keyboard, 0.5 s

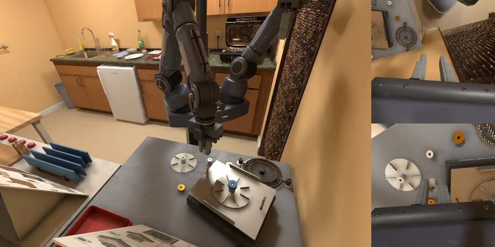R 45 429 458, 0 100 0, 77 0 -64, 17. L 313 86 617, 0 100 0, 64 0 77, 24. Base. Camera 539, -3 56 83, 100 6 0

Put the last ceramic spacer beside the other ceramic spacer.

R> f83 w2 x17 L> s1
